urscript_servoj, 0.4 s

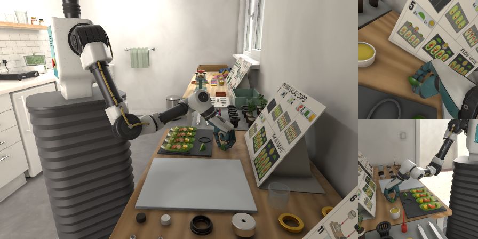R joints 7 22 98 -7 -80 53, 452 -425 15, 0 0 -100, 64 -77 0, 16, tips 15 30 124, 24 60 126, 6 61 125, -10 40 65, -21 39 59. Torso joints 347. Base. Camera -183 -1079 434, 51 80 -32, 84 -54 -2
servoj([0.1196, 0.3764, 1.7190, -0.1303, -1.3958, 0.9249])
rq_move(213)
set_thumb([0.015, 0.030, 0.124])
set_index([0.024, 0.060, 0.126])
set_middle([0.006, 0.061, 0.125])
set_ring([-0.010, 0.040, 0.065])
set_little([-0.021, 0.039, 0.059])
set_torso([0.347])
set_base([0.000, 0.000, 0.0000])

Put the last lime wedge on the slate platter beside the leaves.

servoj([0.1255, 0.3677, 1.7114, -0.1461, -1.4069, 0.9442])
rq_move(253)
set_thumb([0.015, 0.036, 0.123])
set_index([0.023, 0.057, 0.125])
set_ring([-0.010, 0.040, 0.061])
set_little([-0.021, 0.040, 0.056])
set_base([0.000, 0.000, 0.0002])
